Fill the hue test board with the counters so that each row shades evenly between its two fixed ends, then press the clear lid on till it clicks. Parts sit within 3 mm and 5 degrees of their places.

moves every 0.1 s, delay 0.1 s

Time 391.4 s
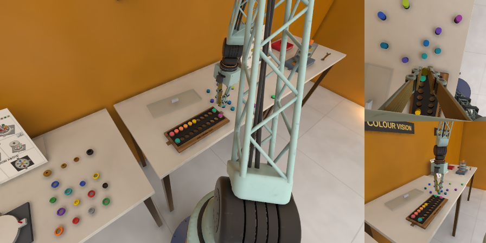C549 R558677437502600501558500419023e550487383

R451500468
R453501468
R456503471
R464506476
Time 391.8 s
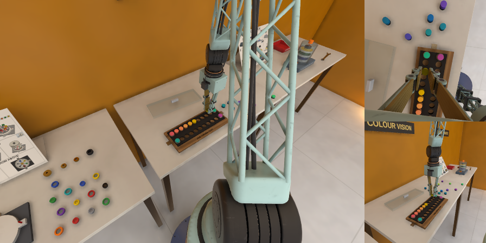C549 R538677424502600501558500419023e536482380

R474509483
R485510490
R494510496
R498509499
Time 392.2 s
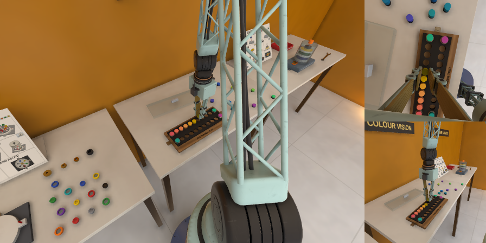C549 R526680416501600500558500419023e528483380

R500507500
R500504500
R500502500
hold
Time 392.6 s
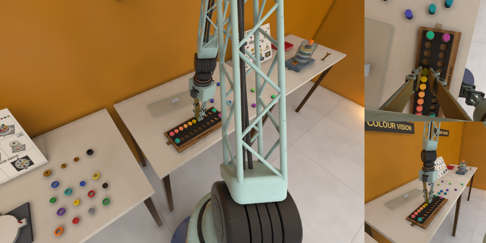C549 R526683415500600500558500419023e528485382

hold
hold
R500502500
R500504501
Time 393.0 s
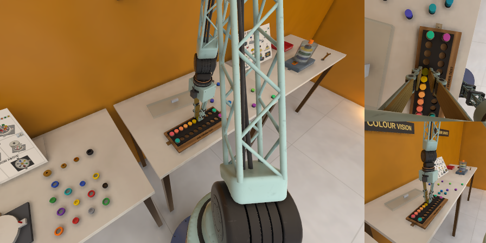C549 R525683415500600500558500419023e528485382

R500507501
R500507500500500500514
R500505500
hold
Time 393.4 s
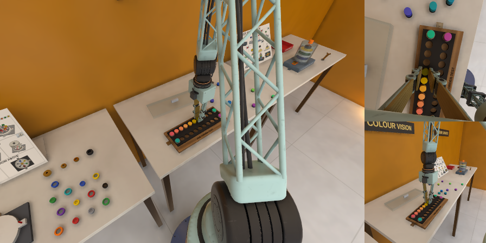C549 R525686416500600500558500419025e528487384

hold
R500499500
R500495500
R501489501
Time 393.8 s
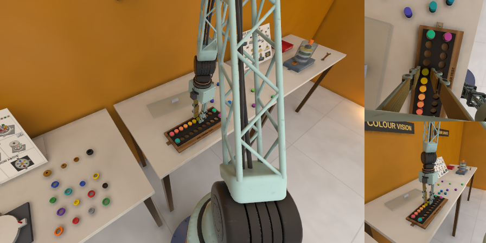C549 R526685416500600500558500419038e528487384

R507485507
R514484516
R524490529
R531495538
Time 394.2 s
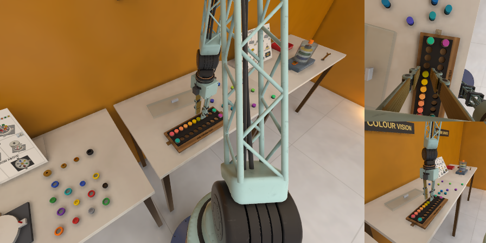C549 R529679420500600500558500419038e530484381

R536500543
R537500544
R537500545
R537500545
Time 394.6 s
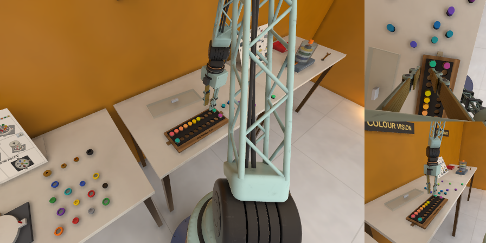C549 R544679438499600498558499419038e541488385

R537501544
R537501544
R538501544
R537501545
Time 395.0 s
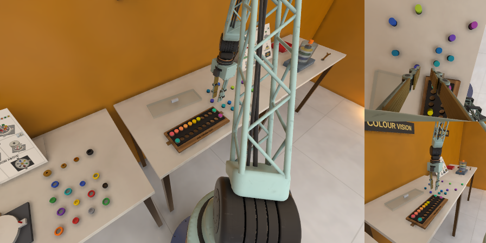C549 R560679456499600498558499419038e551496391

R537501545
R537501545
R538500544
R537501544
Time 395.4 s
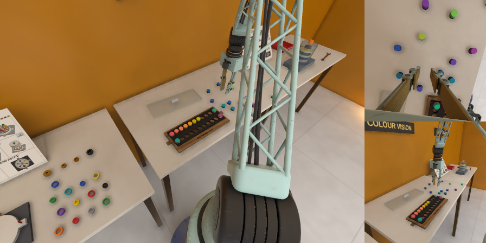C549 R575679475499600498558499419038e560506398

R535504543
R533508541
R527511533
R520513524
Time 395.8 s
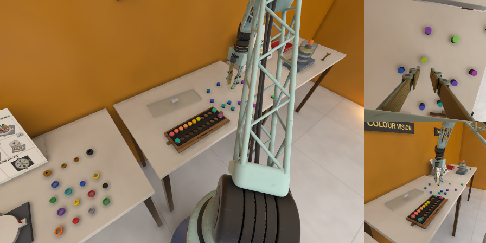C549 R590680492499600497558499419038e569519405

R510512513
R504509506
R501504502
hold
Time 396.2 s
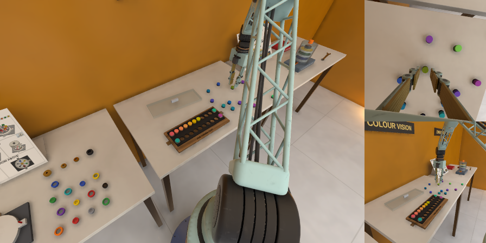C549 R594685497499600499558499419038e572527409

hold
hold
R499506500
R500511500500500500493
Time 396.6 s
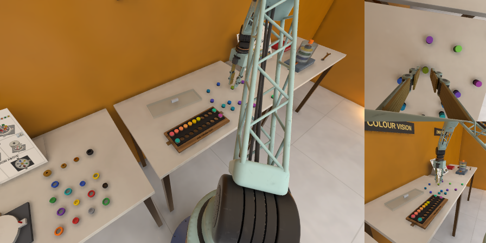C549 R594685498500600500558500419038e572526408

R500513500
R500509500
R500504500
hold
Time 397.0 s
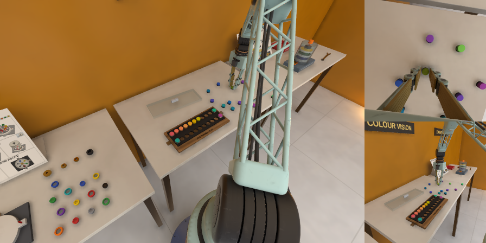C549 R594689498500600500558500419031e572529410

hold
R500500500501500500469
hold
hold
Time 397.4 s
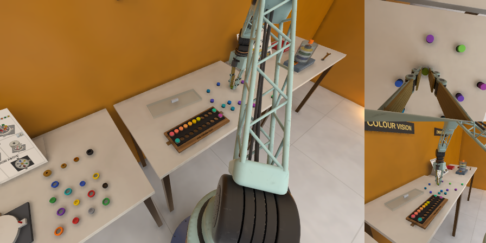C549 R594689498500600500558500419024e572529410

hold
R500497500
R499490500
R496482495
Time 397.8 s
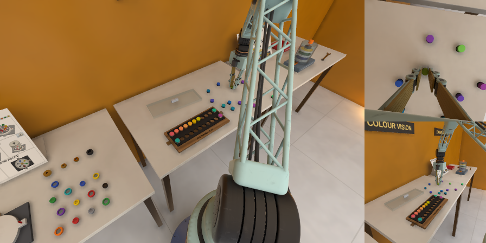C549 R594689497500600501558500419023e572528409

R491475488
R482475478499500500500
R474479468
R468487460
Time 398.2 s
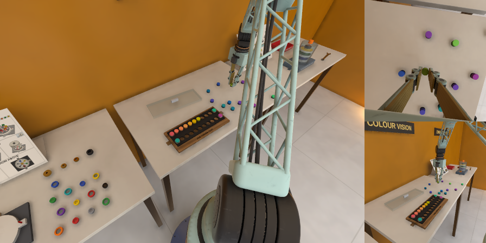C549 R589679491500600502558501419023e569518405

R465494457498500500500
R465499456
R465501456
R465500456
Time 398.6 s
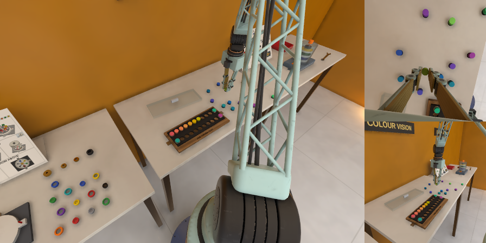C549 R574677473501600502558501419023e561504396

R465500457
R465500457
R465500456
R465500456
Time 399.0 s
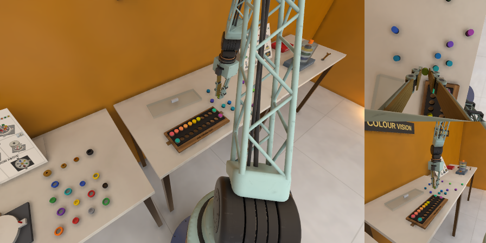C549 R560677455501600502558501419023e552494390

R465500457
R465500457
R465500456
R467502459
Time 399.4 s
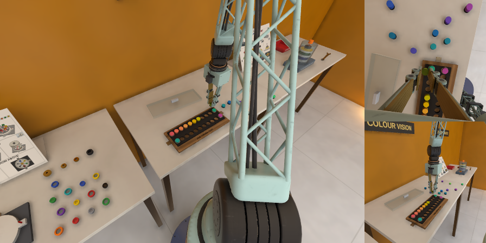C549 R545677436501600502558501419023e543487384

R470504463
R476507471
R484508480
R491509489
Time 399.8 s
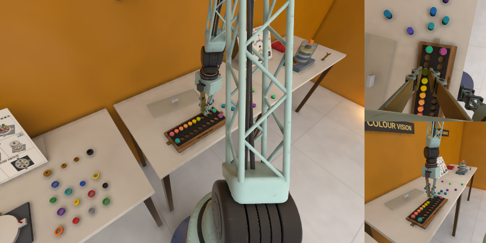C549 R534678422501600501558500419023e534483381

R496510496
R499509499
R500506500
R501503500
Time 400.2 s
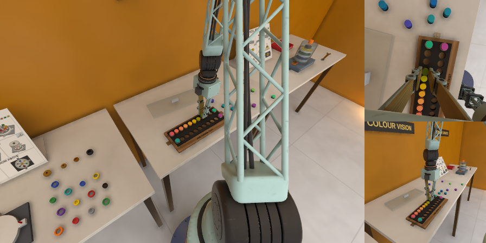C549 R532682420500600500558499419023e533485383

hold
hold
hold
R500502500
R500505500
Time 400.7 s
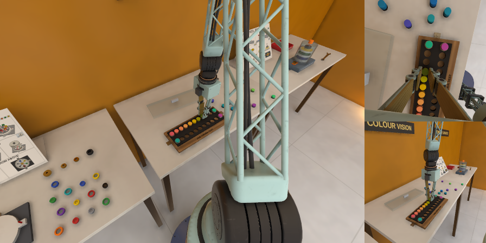C549 R532683420500600500558500419023e533486383

R500507500
R500507500500500500514
R500505500
hold
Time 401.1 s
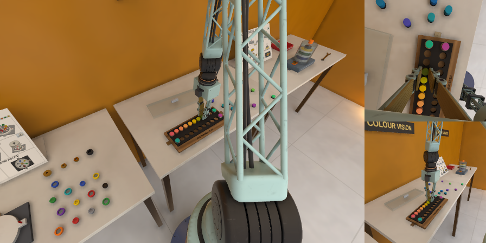C549 R532685420500600500558500419023e533488385

hold
hold
hold
R500499500
R500495500
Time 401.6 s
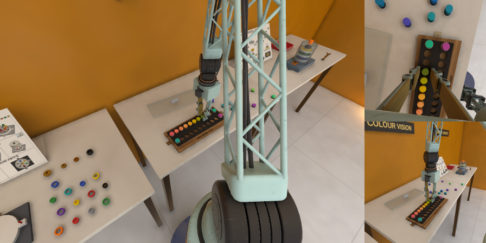C549 R532686420500600500558500419038e533488386

R502490501
R509485506
R518484513
R530489522
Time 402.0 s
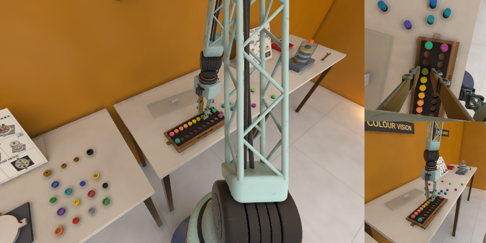C549 R534682421501600500558500419038e534486383

R539495529
R545500533
R547500534
R548500534
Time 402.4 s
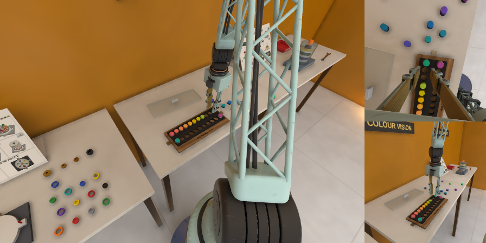C549 R548679432500600499558500419038e545487384

R548500534
R548501534
R548501534
R548501534
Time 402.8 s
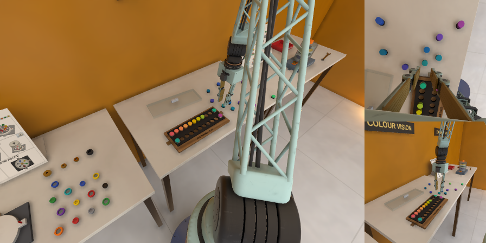C549 R568679446499600499558499419038e558493388

R547500534
R547500534
R547501534
R548501534
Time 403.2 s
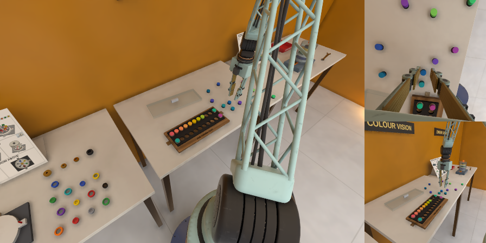C549 R588679460499600498558499419038e570501392

R548501534
R547501534
R546501534
R545504534
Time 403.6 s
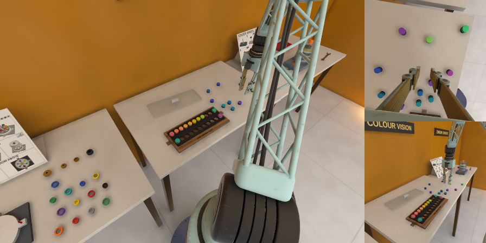C549 R608679474499600498558499419038e581511396

R543507531
R535511525
R525512518
R514512511
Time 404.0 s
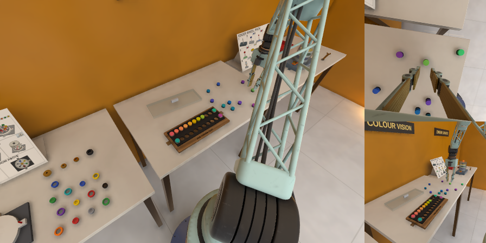C549 R626681487499600498558499419038e591525401

R505509506
R501504502
hold
hold
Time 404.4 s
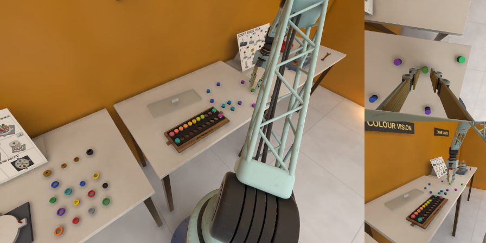C549 R630684490500600499558499419038e593530403

hold
R499506500
R499510500500500500493
R500512501
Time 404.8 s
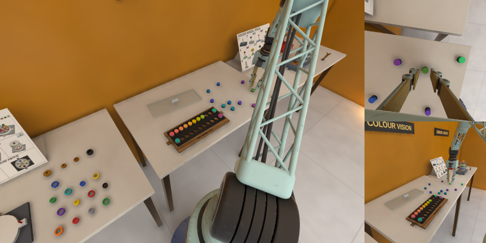C549 R630685490500600500558500419038e593529403

R500509501
R500506500
hold
hold
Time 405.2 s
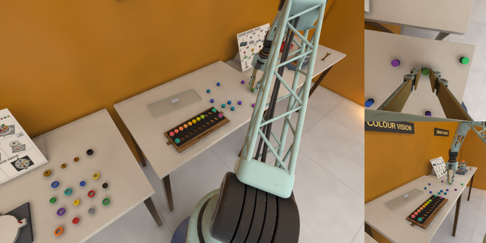C549 R629689490500600500558500419031e593532404

R500499500500500500469
hold
hold
hold
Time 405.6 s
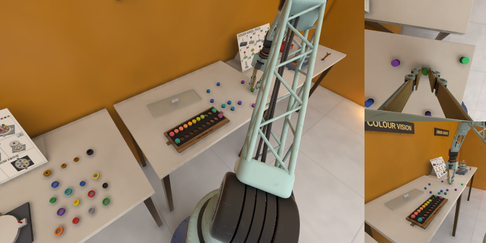C549 R629689490500600500558500419024e593532404

R500499500
R500493500
R498486499
R491478494
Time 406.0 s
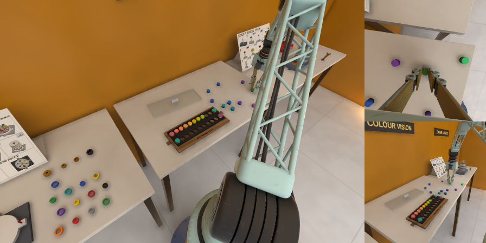C549 R629688490500600500558500419023e593531404

R482475487
R471476479
R462483472
R456492468
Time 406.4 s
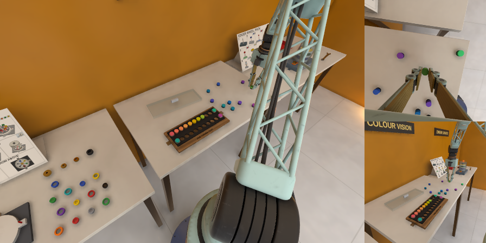C549 R622679485501600501558501419023e588519399

R454497467
R454500468498500501500
R454500468
R455500468
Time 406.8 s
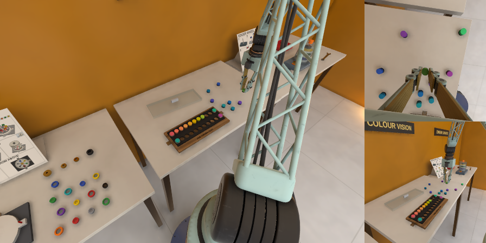C549 R604677471502600502558500419023e578506394

R454500467
R454500467
R454500467
R455500467
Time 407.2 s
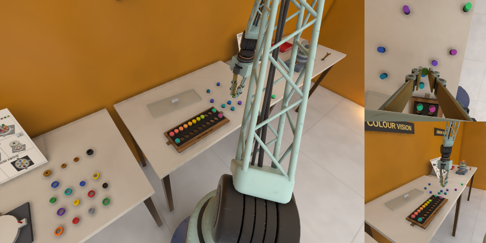C549 R584677458502600502558500419023e567496389

R455500468
R454500468
R454500468
R454500468
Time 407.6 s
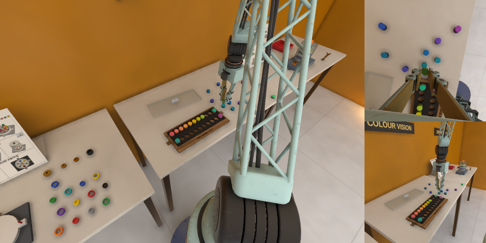C549 R565677444502600501558500419023e555489385

R455501468
R459503471
R465505475
R474508481
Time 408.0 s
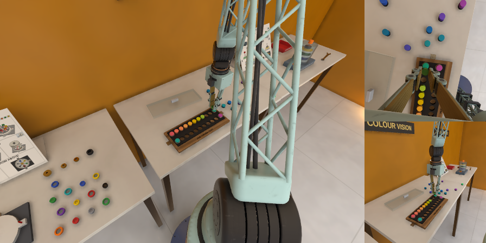C549 R547677431502600502558500419023e543485382

R483509488
R491510494
R497509499
R500508501
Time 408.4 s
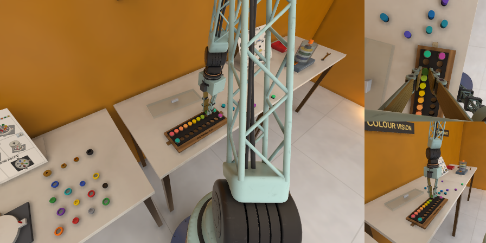C549 R539680425501600500558500419023e537485383

R501505501
R500502500
hold
hold
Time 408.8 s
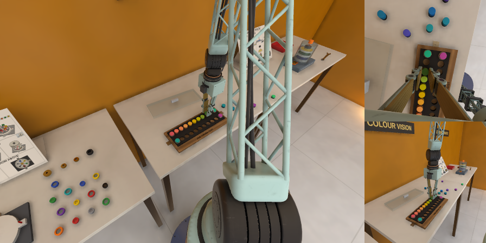C549 R539683425500600500558500419023e538487385

hold
R500502500
R500505500
R500507501
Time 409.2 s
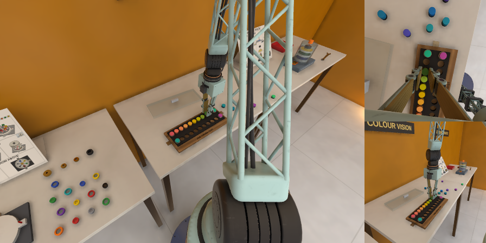C549 R538683425500600500558500419023e538487385

R500508500500500500514
hold
R500502500
hold
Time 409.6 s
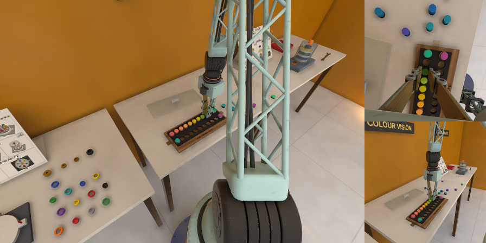C549 R538686425500600500558499419029e538490387

R500499500
R501495500
R502489501
R510485504
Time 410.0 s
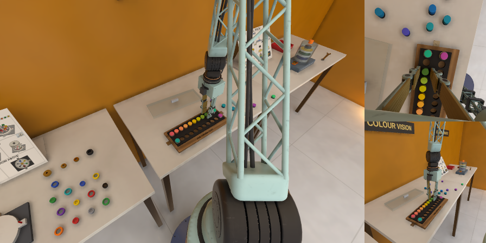C549 R539685425500600500558500419038e538489386

R520484508
R534489513
R545495517
R552500520
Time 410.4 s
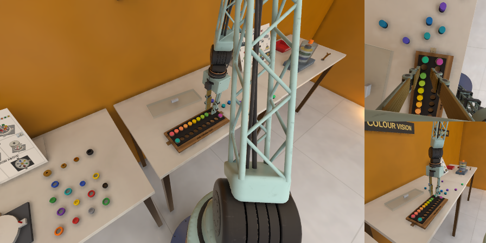C549 R547679428500600500558500419038e544485383

R554501521
R554500520
R554501521
R554500521
